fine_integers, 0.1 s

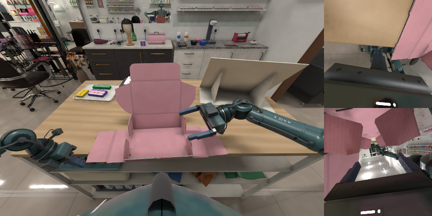R 405 -93 961, -14 96 -24, -99 -15 -5, 107. L 315 325 821, 4 -45 -89, 5 -89 45, 0. Base. Head 0 41. Camera 114 0 1298, 75 0 -66, 0 -100 0
40457,-9318,96147,-15292,12558,11418,10703,31540,32533,82060,26745,751,401,0,0,0,0,-10,7191

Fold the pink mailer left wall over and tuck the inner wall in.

40813,-8781,95429,-13794,12546,11716,10703,31561,32546,81951,26809,754,418,0,-9,6,1,-32,7188
